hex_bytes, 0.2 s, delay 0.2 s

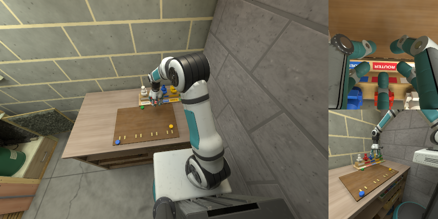R -61 704 576, 0 100 0, -73 0 69, 43, tips 0 -30 146, 28 -9 147, 17 24 147, -17 24 146, -28 -9 146. Base. Head -7 54. Camera 876, 0 81 58, 100 0 0

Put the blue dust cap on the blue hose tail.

A4E82C87F8077F17E8B9A800800800800800800800800800800800800800800800800800800800800
